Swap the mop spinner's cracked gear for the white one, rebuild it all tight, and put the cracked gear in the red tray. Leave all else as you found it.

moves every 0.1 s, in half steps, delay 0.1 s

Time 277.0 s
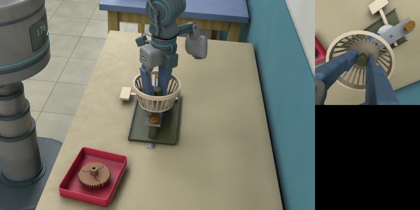C537 R511668482500600500587500550025e456532514

R501494488500620500500
R497494488500620500500
R495494489500620500500
R491494489500620500500
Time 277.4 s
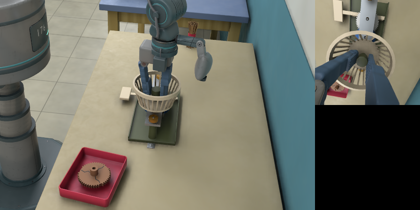C537 R511668479500600500593500464025e455533513

R489494491500612500500
R491494495500582500500
R494494499500548500513
R496494500500520500500
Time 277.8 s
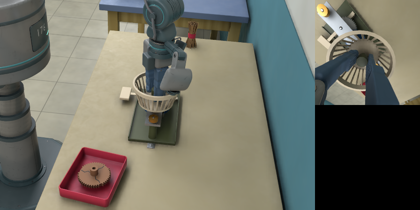C537 R510668477500600500541500409025e454532512

hold
R498496502
hold
hold
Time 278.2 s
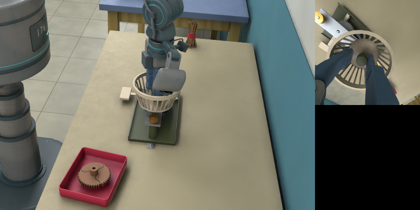C537 R509667477500600500533500406038e454532512

hold
hold
R504496504500452500500
R513496505500402500500
R513496509500380500500
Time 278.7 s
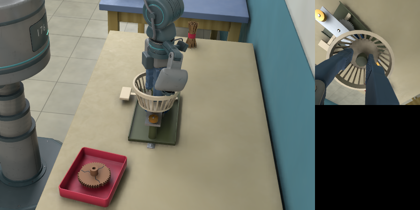C537 R510667477500600500545500411038e454532512

R510498515500380500500
R504496518500380500500
R500496520500380500500
R496496519500380500500
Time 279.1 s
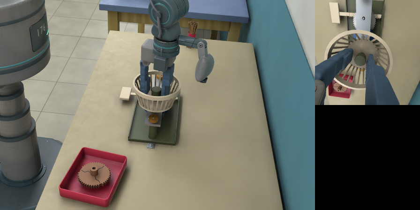C537 R512667479500600500598500478038e456533513

R494498519500380500500
R490498517500380500500
R488496515500380500500
R485496512500380500500
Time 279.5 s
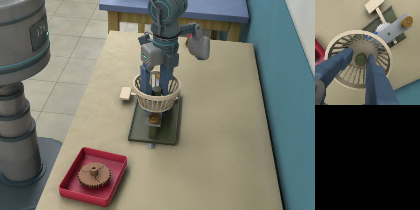C537 R511667483500600500578501562038e456532515

R483498508500380500500
R480498504500380500500
R480498502500380500500
R482496498500380500500
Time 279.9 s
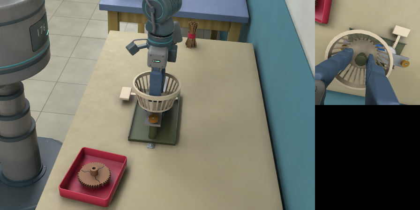C537 R508667484500600500501500600038e454529515

R483496494500380502500
R487496489500380502500
R488498487500380500500
R490498487500380500500
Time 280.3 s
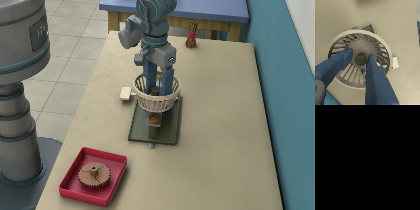C537 R505667483500600500423500564038e453528514

R494498487498380500500
R498498484498380500500
R502496486500386500500
R505496491500412500500
